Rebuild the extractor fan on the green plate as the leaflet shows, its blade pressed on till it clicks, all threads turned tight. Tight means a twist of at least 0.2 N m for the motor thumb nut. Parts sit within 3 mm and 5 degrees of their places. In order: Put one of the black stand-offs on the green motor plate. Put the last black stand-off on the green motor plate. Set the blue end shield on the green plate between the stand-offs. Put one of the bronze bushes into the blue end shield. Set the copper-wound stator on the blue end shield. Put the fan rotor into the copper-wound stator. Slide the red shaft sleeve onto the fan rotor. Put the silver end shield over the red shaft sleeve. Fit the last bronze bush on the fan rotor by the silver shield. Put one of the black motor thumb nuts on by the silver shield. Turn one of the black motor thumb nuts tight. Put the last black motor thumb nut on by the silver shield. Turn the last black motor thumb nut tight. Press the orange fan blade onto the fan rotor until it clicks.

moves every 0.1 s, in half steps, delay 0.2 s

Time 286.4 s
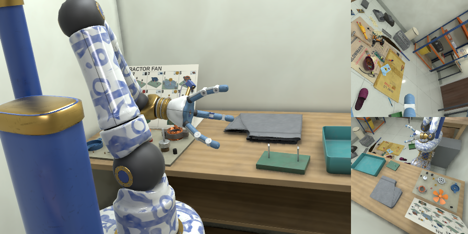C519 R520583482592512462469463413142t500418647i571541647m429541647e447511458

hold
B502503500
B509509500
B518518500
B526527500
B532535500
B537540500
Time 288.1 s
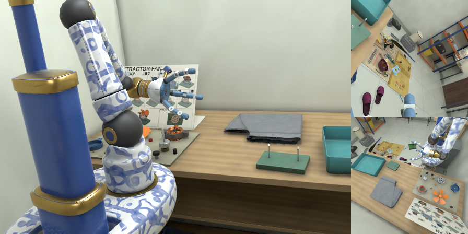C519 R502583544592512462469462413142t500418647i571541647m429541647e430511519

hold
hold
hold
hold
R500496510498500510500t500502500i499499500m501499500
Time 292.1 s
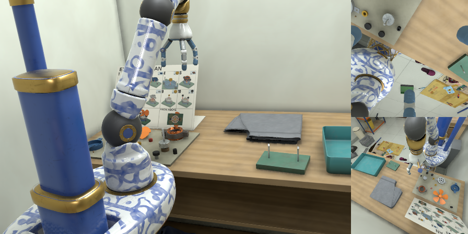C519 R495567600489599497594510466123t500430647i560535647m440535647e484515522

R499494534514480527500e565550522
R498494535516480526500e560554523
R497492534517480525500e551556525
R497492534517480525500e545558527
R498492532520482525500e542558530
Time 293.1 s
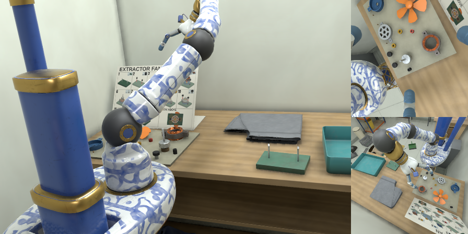C519 R493562619442580515581557513123t500430647i560535647m440535647e511543536

R497492534523484522500e502544534
R498494532525486521500e498534530
R497494525521490516500e498526523
R498496520514494511500e497520518
R499498511508498507500e499512508
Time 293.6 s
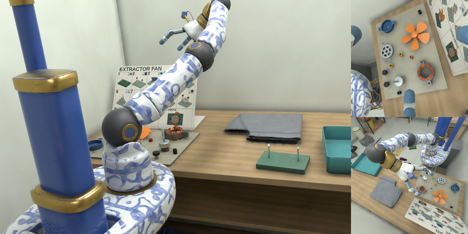C519 R492559628424562521564566538123t500430647i560535647m440535647e512554545

Re501504502
hold
hold
hold
B498506500
B496516500
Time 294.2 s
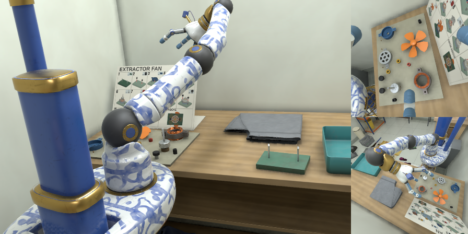C519 R492559630421557523561567542123t500430647i560535647m440535647e511557548

B494524500
B494524500
B496516500
hold
hold
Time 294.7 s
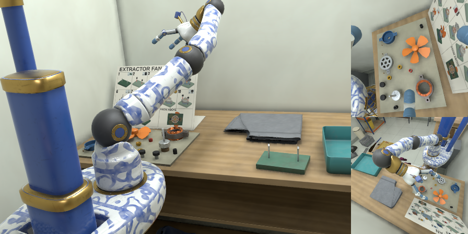C519 R483559633421558523561567542123t500430647i560535647m440535647e503557550

hold
hold
hold
hold
hold
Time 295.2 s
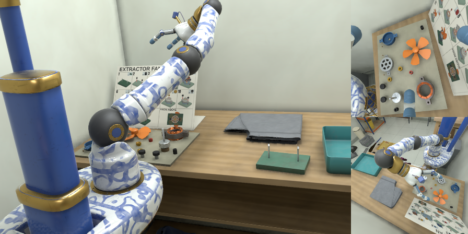C519 R482559633421558523561567542123t500430647i560535647m440535647e501557551

R497500503497502497500
R493506508496506488500
R488512517492512478500
R487516526488520466500
R488520536487530452500
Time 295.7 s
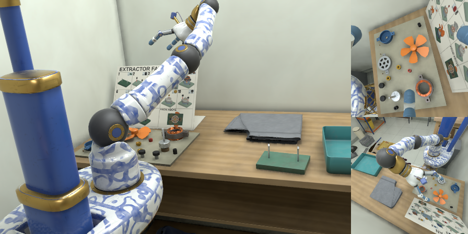C519 R481560635426563524567564538123t500430647i560535647m440535646e501555551

R496520539489538439500
R509512539496544431500
R524498542505548421500
R537478539519548412500
R546448535532544409500
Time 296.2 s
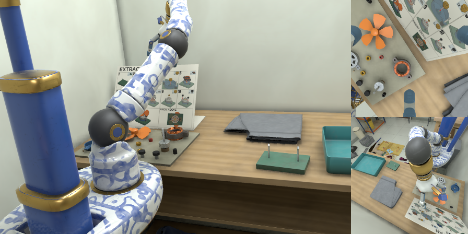C519 R482566645479592533598521505123t500430647i560535646m440535646e492543550

R548416528544536408500e425418455
R538388521554524407500e416416444
R520370509557508412500e411422435
R500368500555490419500e409432427
R478386495547472431500e413444421
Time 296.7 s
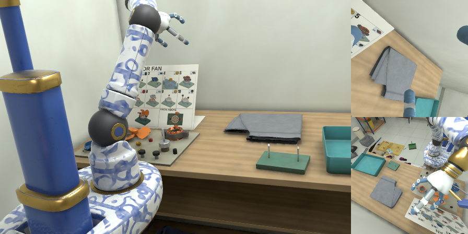C519 R495545654562555556578449464123t500430647i560535646m440535646e474522540

R461424487531458446500e420456421
R460476476511452463500e429466422
R470524457491456479500e437474422
R487562433474464493500
R507588410463476505500
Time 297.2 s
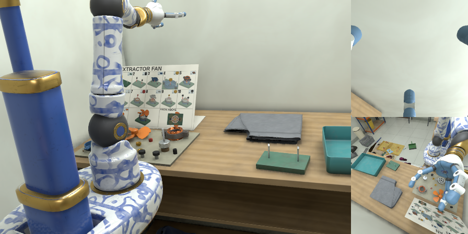C519 R488524651552502585558426466123t500430647i560535646m440535646e451508520

R523604389457490514500
R533610373455502521500
R538604366456510522500
R537594367462514523500e472506443
R531582377466518522500e475508451
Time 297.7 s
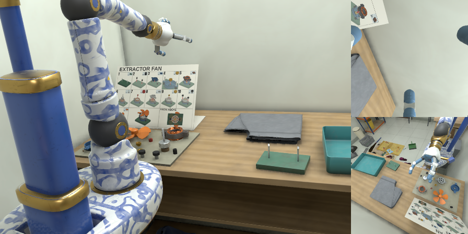C519 R492550622538536585568426501123t500430647i560535646m440535646e437505499

R527568393471518518500e478508464
R518550418477516513500e483506475
R511530447485512510500e490504485
R505514475e495502494
R503504495497502500500e497500503
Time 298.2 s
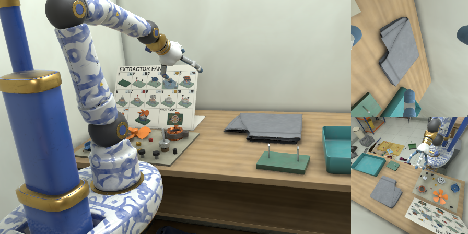C519 R499570593541562567580440507123t500430647i560535646m440535646e432507485

Re498498504
hold
R498498501
R497504500497500503500t500507500i496498500m504498500
R493516495492500506500t500513500i491495500m509495500
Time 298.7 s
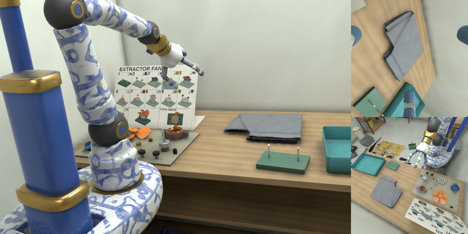C519 R499571591541564565580441507123t500430647i560535646m440535646e431507485

R492526493488500507500t500513500i489494500m511494500
R488530492486500509500i489494500m511494500
R488528492486500509500i489494500m511494500
R488528492486500509500t500503500i489494500m511494500
R489530493486500509500t500505500i489494500m510494500
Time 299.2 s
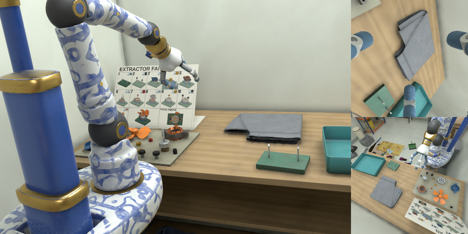C519 R497578589537572558584447513096t500444647i548528646m452528646e432507487

R491530492485500510500t500507500i490494500m510494500
R490530490485500510500t500508500i490494500m510494500
R488530492486500509500t500510500i490494500m510494500
R488530492486502509500t500512500i490494500m510494500
R490530490486502509500t500512500i490494500m510494500
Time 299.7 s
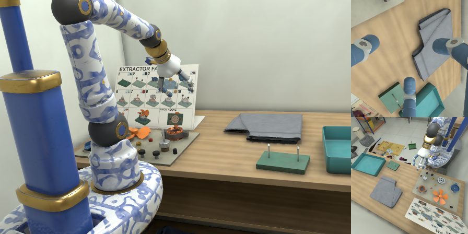C519 R493586586531582548588456520067t500452647i533519647m467519647e434506491

R491530492488500510500t500512500i490494500m510494500
R489530493488500510500t500512500i496497500m504497500
R488530492485500510500t500512500i496498500m504498500
R490530490485500510500t500507498i490494496m510494496
R491530492486500509500t500501500i499500500m501500500
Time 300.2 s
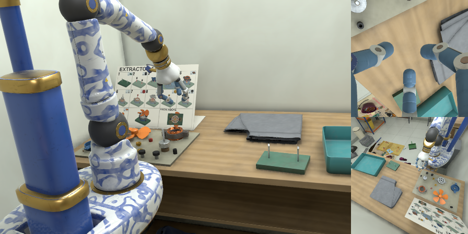C519 R490595584523590537591466524036t500471647i521512647m479512647e437505496

R489530493486500509500t500502499i498499499m502499499
R488530492486500509500t500515495i485491492m515491492
R488530492486500509500t500502500i502501501m498501501
R488530492486500509500t500505498i494496497m506496497
R491530492488500510500t500494503i510506504m490506504
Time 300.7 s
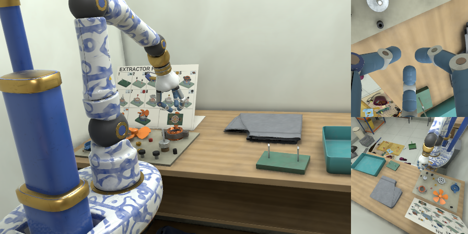C519 R487604581516596524593478528011t500483644i510506642m490506642e442505502

R492532493489500509500i507504503m494504503
R493532495488500507500
R492532496488500507500t500498501
R493532495491500508500
R495532494492500506500
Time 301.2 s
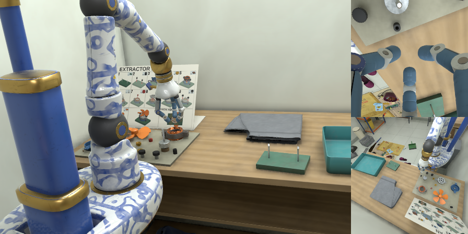C519 R484613579508599512595489530026t500479646i519511646m482511646e447505510

R496534495493500503500
R496534498493500503500
R497534500494500505500
R500534500495500504500
R500534500495500504500
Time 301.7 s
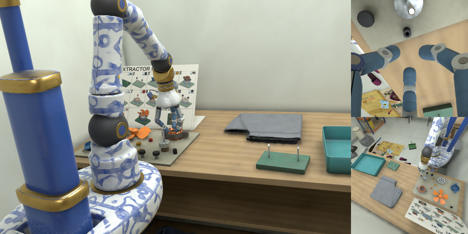C519 R482623577503600504595496530027t500478647i519511647m482511647e452507518

R500534500495500504500
R500532500497500503500
R500524500498500501500
R500512500498500501500
hold
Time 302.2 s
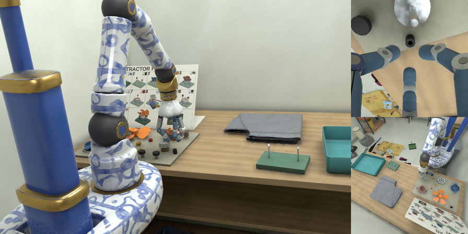C519 R482632577500600500595500531027t500478647i519511647m482511647e457510526

hold
R498522501
R497544503t500503500i497499500m502498500
R498546504t500508500i493496500m507496500
R498536501t500503499i498499499m502499499
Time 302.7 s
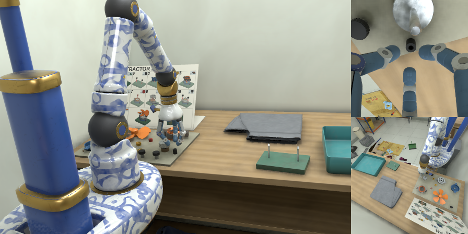C519 R482636578499600499595501530027t500478647i519511647m482511647e459511528

R500520500t500505498i493496497m507496497
R500506500t500504500i497498500m503498500
Rt500503501
Rt500498501i501501501m499501501
Rt500501498i496497497m505497497
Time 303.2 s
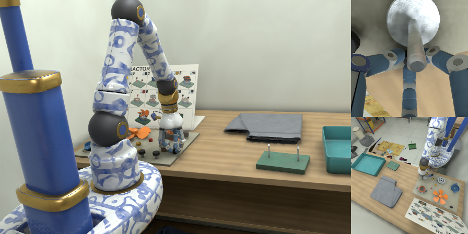C519 R482643578500600499595501530013t500485646i513508646m487507646e462514534

Rt500506496i491495494m509495494
Rt500509495i488493493m512493493
Rm510495494
R500496500
R503480497t500507497
R509462495
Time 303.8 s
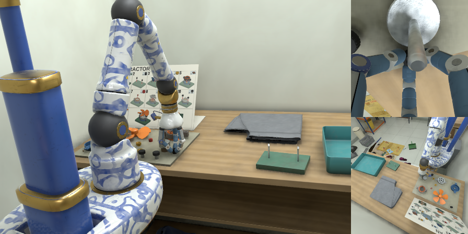C519 R482643578500600500595501530010t500486645i512506645m489506645e462514534

R525448490500504500500
R543442480500506500500
R561442471500506500500
R576446464497506500500
R582454462497508500500
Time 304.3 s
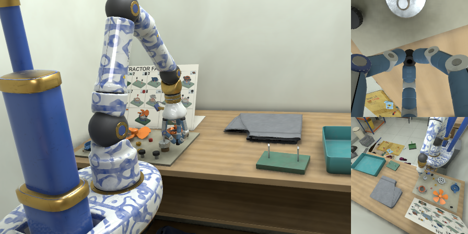C519 R488632575500600500596500528010t500486645i512506645m489506645e460511526

R587462461500508500500
R588468459500506500500
R590472458499506498500
R588476459499508498500
R590478458499508498500
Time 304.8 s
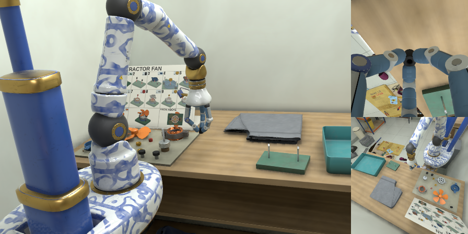C519 R511620565499600500597501522010t500486645i512506645m489506645e462510519

R591480457499508498500
R591482457499506498500
R591486457499506498500
R591490460500508500500
R592492458500508500500
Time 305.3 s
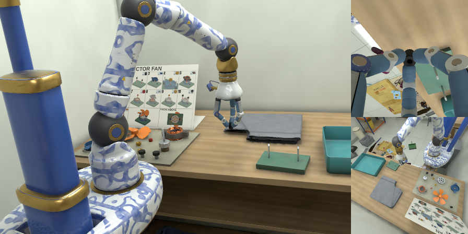C519 R537614554499600500599501516010t500486645i512506645m489506645e473513520

R592494458499506498500
R594498457499506498500
R592504458499508498500
R587510461500508497500
R573516466500506497500
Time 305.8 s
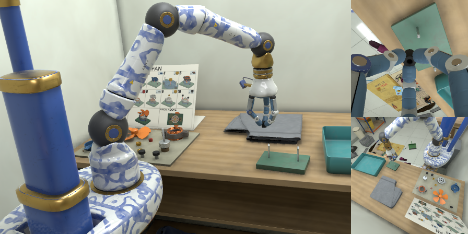C519 R563612542499600499600501509010t500486645i512506645m489506645e489522520

R552520476
R530522486499504498500i490495494m510497495
R513514494
R504504499502500499500
R500500500
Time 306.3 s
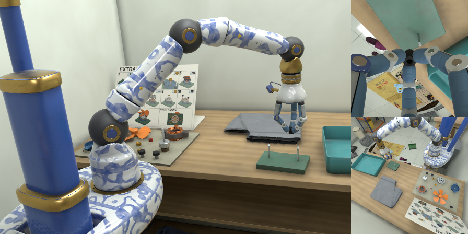C519 R580616534499600499600501504010t500486645i512506645m489506645e503534519

hold
R501502502
R516512500
R527526499
R523540500
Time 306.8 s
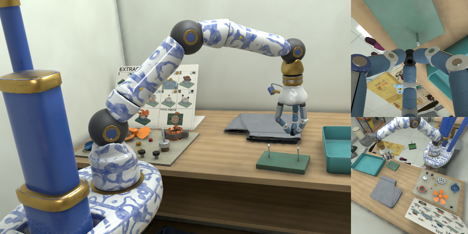C519 R581617534499600500600501504010t500486645i512507645m489506645e503534519

R508542501
R500532500
R498520501
R498516501
R500520500
